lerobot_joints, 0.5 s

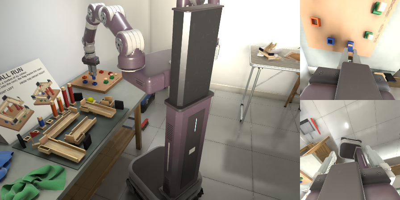R joints 83 8 28 129 0 16 -14, 89 -435 221, 0 0 -100, -93 -35 0, 94. L joints -2 56 22 62 0 39 -58, 555 174 105, 0 0 -100, -87 -49 -1, 15. Torso joints 727. Base. Camera -701 685 690, 67 -53 -52, -63 -78 0
{"right_j1.pos": 83.5, "right_j2.pos": 8.0, "right_j3.pos": 27.7, "right_j4.pos": 128.8, "right_j5.pos": -0.4, "right_j6.pos": 15.6, "right_j7.pos": -13.9, "right_grip.pos": 100, "left_j1.pos": -1.7, "left_j2.pos": 56.4, "left_j3.pos": 22.2, "left_j4.pos": 62.0, "left_j5.pos": -0.4, "left_j6.pos": 39.1, "left_j7.pos": -58.5, "left_grip.pos": 16, "t1.pos": 727.2, "forward.pos": 0.0, "left.pos": 0.0, "turn_left.pos": 0.0}

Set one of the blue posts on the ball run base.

{"right_j1.pos": 83.5, "right_j2.pos": 8.0, "right_j3.pos": 27.7, "right_j4.pos": 128.8, "right_j5.pos": -0.4, "right_j6.pos": 15.6, "right_j7.pos": -13.9, "right_grip.pos": 100, "left_j1.pos": -1.8, "left_j2.pos": 57.6, "left_j3.pos": 22.3, "left_j4.pos": 61.4, "left_j5.pos": -0.4, "left_j6.pos": 38.5, "left_j7.pos": -58.8, "left_grip.pos": 0, "t1.pos": 727.2, "forward.pos": 0.0, "left.pos": 0.0, "turn_left.pos": 0.0}
